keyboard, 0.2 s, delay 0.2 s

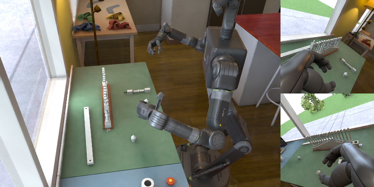R 107 815 1587, 13 50 -86, -99 0 -15, 24, tips 15 27 124, 24 66 125, 6 66 125, -10 40 66, -22 39 59. L 43 817 1005, 31 50 81, 93 1 -36, 30, tips 15 -25 124, 23 -69 125, 6 -69 125, -10 -40 66, -21 -39 59. Base. Camera 1893, 0 59 80, 100 0 0

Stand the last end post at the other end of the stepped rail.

R> f1 w3 L> r1 w3 x1 B -3 10 0.0
